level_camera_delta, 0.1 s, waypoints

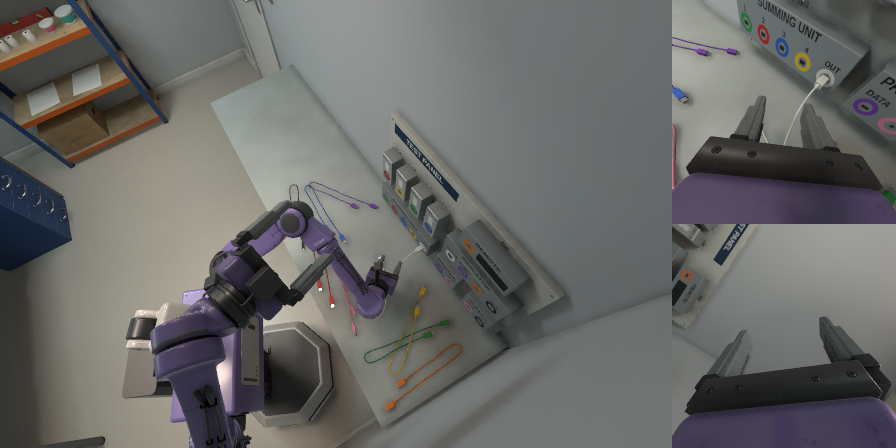R -102 450 211, 62 16 77, -50 -68 55, 94. L 60 1113 401, 37 49 79, 91 0 -42, 50. Base. Camera 1235, -10 89 45, 99 12 0

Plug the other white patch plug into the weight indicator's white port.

R500500500499500500500 L486525493499452500500 B500500500
